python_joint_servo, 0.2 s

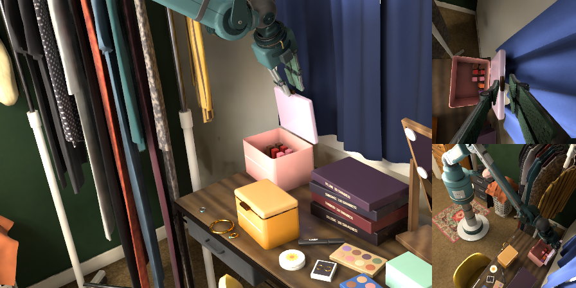R joints -37 57 123 19 65 82, 927 778 1054, 17 50 -85, 72 53 45, 27. Torso joints 339. Camera 1058 -749 1560, -23 89 -40, 97 19 -12
arm.servo_j([-0.638, 0.991, 2.151, 0.338, 1.126, 1.430])
arm.gripper.move(0.027)
torso.move(0.339)

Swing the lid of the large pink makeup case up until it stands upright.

arm.servo_j([-0.638, 1.006, 2.137, 0.342, 1.109, 1.428])
